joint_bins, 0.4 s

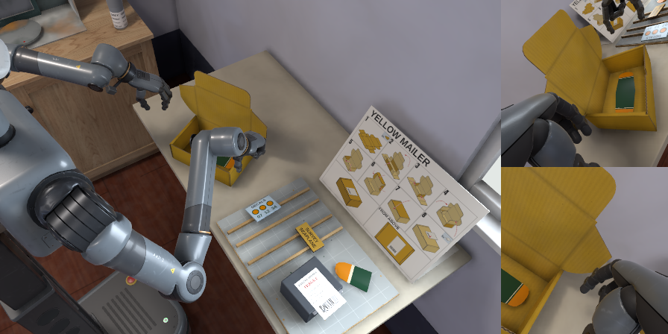R joints 14 30 -23 117 18 -81 27, 561 -172 997, 1 0 -100, 98 18 1, 49, tips 17 2 124, 28 91 125, 6 44 75, -13 40 66. L joints 20 77 -40 132 50 -49 28, 493 188 1004, 1 0 -100, -82 57 -1, 36, tips 16 -20 123, 26 -73 124, 6 -73 124, -15 -73 121. Torso joints 757. Base. Camera 21 -731 2019, 41 42 -81, 71 -70 0

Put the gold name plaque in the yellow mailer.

106 143 161 129 139 137 122 100 128 134 121 127 121 120 128 128 128 128 128 128 128 128 128 128 128 128 128 96 128 128 128 128 128 128 128 128 128 128 128 128 128 128 128 128
